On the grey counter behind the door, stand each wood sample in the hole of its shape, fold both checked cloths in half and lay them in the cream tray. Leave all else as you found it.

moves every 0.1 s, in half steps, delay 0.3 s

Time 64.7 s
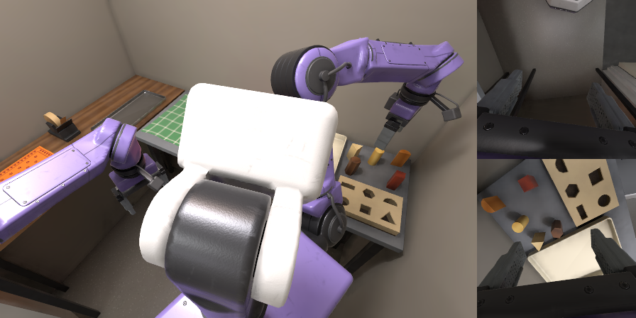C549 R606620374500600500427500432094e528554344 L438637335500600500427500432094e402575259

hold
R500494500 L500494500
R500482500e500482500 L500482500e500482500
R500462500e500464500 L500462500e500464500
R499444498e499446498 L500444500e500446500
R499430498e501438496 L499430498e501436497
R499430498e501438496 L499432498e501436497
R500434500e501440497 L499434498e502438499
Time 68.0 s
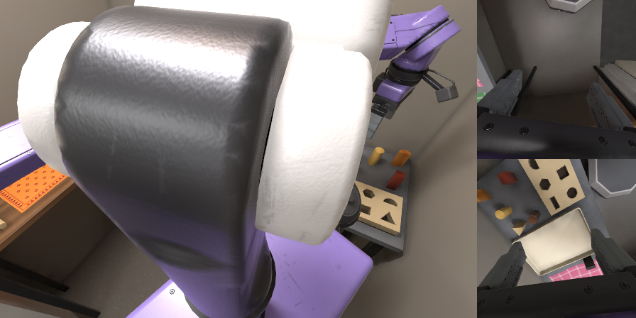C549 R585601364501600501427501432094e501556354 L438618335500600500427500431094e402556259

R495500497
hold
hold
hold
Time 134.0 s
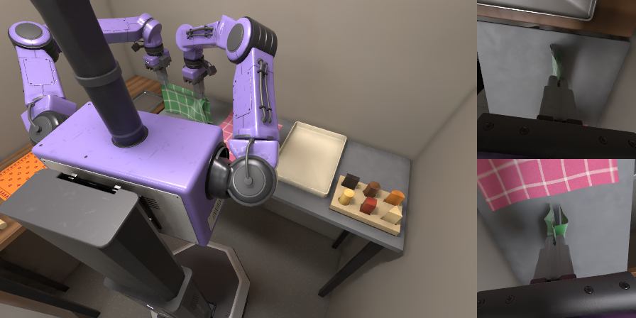C549 R462632448501600502447502415002e508555381 L421633474500600503553498585003e359567417

R560490398509532489500e524436402 L596488437521534502500
R549496416507526489500 L576496449517528501500
R532500446 L549498468511518501500
R518502471501510496500
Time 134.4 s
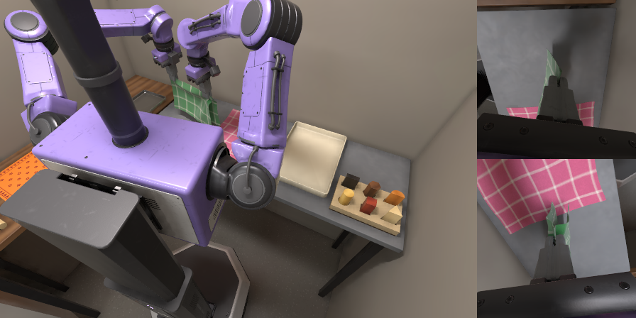C549 R472624432506599508433510426002e515540365 L436624464498599515567490573003e364561415

hold
L503502501
hold
hold
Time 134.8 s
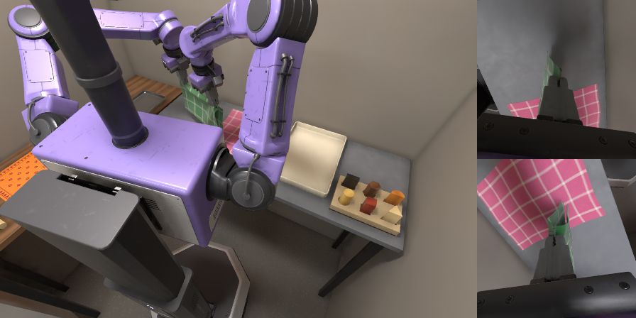C549 R478623422511599511426516434002e517534355 L446623458500597522576486564003e368559415

hold
B500500494
B500500485
B500500473
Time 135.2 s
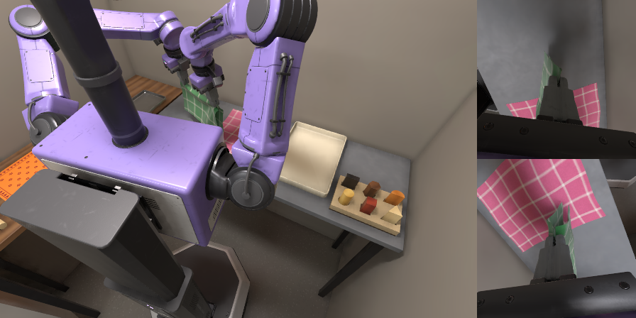C549 R478623421512599510426515435002e517534355 L446623458500597522576485563003e368559416

R504500499 L504500499 B500500462
B500500452
L504500499502502499500 B500500443
R504500498 B500500435
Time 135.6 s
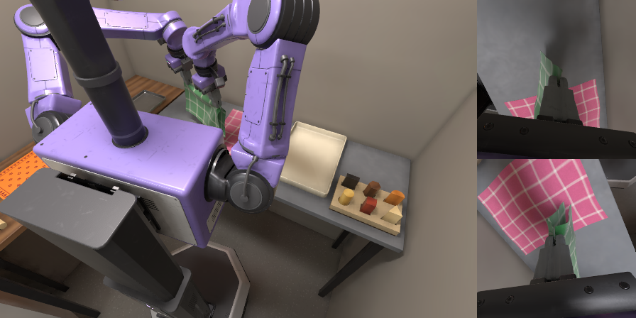C549 R481623420512599510423515438002e518534352 L451624458501597522578485560003e372559418

B500500428
L502498499 B500500422
R502500496 B500500418
B500500416
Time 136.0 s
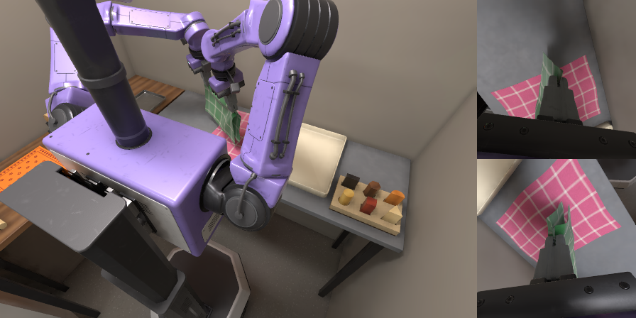C549 R496623413513599508415515450002e522534340 L472624455505597522587485547003e387559428

B500500416
L500500500 B500500416
B500500418
B500500422
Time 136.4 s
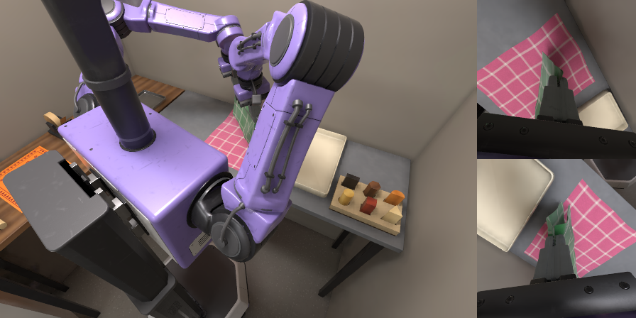C549 R515623398515599504406515471002e524534321 L501623445510597520595485526003e413559438

B500500428
B500500435
B500500443
R497500501 L496500502 B500500452
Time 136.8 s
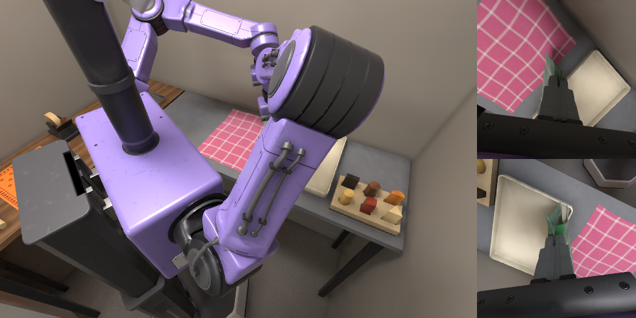C549 R531623379515599501401515494002e521534303 L528623428515597518599485503003e440559442

B500500462
R499500502 B500500473
L498500504 B500500484
R498500504 L498500506500498500500
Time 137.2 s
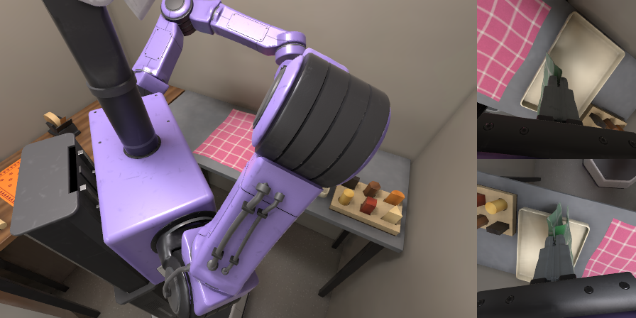C549 R539623364515599498402515510002e516534290 L544623412517597515598485486003e460559441

hold
hold
hold
hold
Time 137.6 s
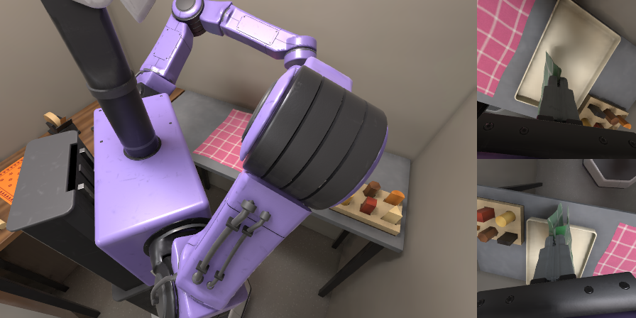C549 R541623359515599498402515516002e515534286 L549624406518597514597485481003e466559440

hold
hold
hold
hold
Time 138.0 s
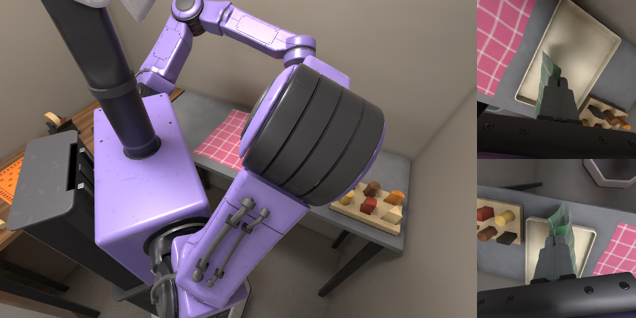C549 R541624359515599497402515516002e515534287 L548624407518597514597485482003e466559440

hold
hold
R517498505499506497500 L525498502503506497500
R537498511498512495500 L554498505505512493500
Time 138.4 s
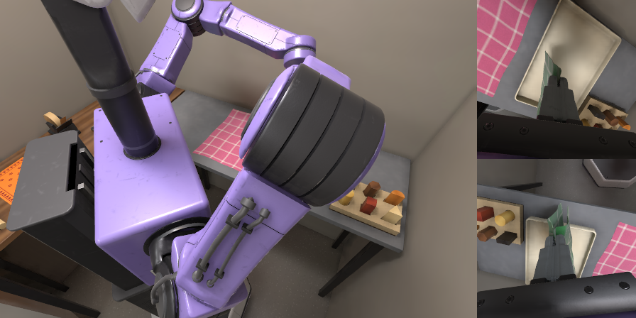C549 R541624359515599497402515515002e515534287 L548624407518597514597485482003e466559440

R562496517498518490500 L593496510509520489500
R583496524498524488500 L622496514510528487500
R596496529497528486500 L643496516511532483500
R602496531497530486500 L651496517512534481500
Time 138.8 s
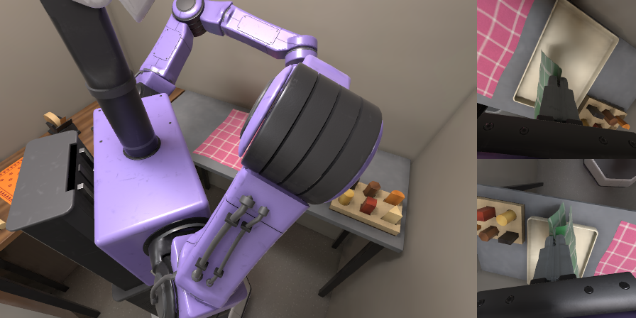C549 R543623360516599497403516517002e515534288 L551623407519597515597484480003e467559439

R603498534495530485500 L653496518513534479500
R600498535495530485500 L646498517511534479500
R587500532495526487500e523544559 L628498514508530480500
R570500525496520490500e521540548 L603500512507524483500
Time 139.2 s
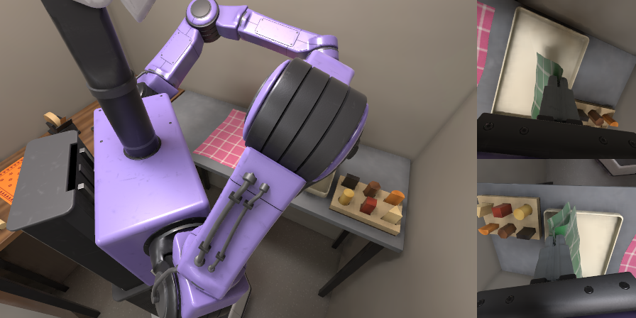C549 R556623364521597493407523530002e516537296 L570623410528595516591479465003e478562433

R545500517 L566498508505516489500
L535498504
hold
R501498498501502498500
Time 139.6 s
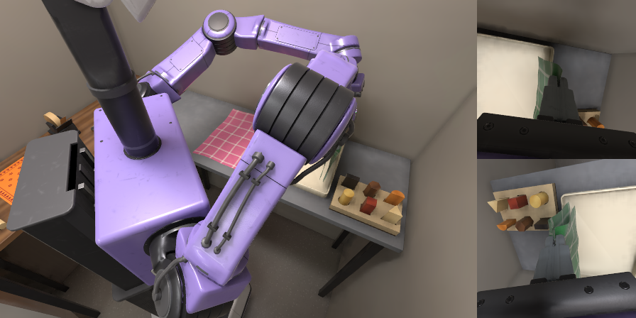C549 R570623369526596487414529542002e519543305 L591623412539591515582473450003e488568427

L502498501
hold
hold
R499522502 L501522503501500498500
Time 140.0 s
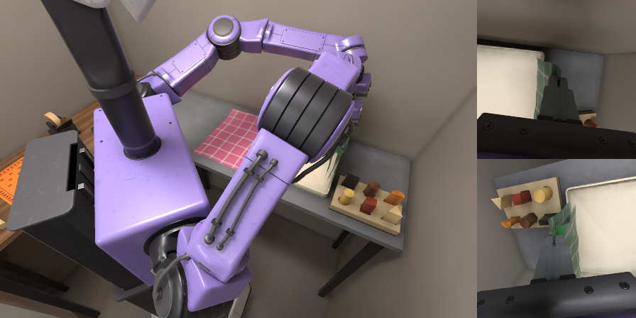C549 R573623370527595486416531544002e520545307 L595623412542590514579472446003e491570425

R495546502 L498546504
R488570508498502499500 L491570507501502498500
R478580512 L482580512
R461576521e509524525 L464574524
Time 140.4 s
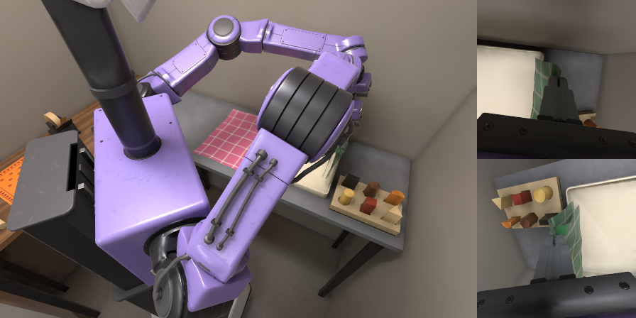C549 R573623370528595486416531545002e520545307 L595623412542589514579471446003e491570425

R445566529e509522521 L446566532
R432560534e514524519 L435556536
R428556537e516530520 L431556536
R428560537e522536520 L431558536
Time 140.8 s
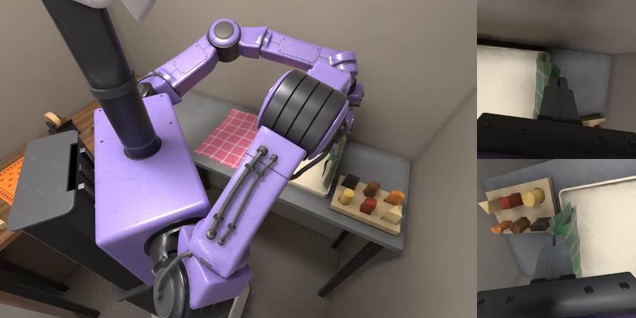C549 R571634371528595485417532545002e520548311 L593634414543589514579471446003e489573429

R431562536e526542520 L433562537
R434566533e528548520 L435566536
R434570533e529554523 L438568535
R437572532e529562523 L439570533
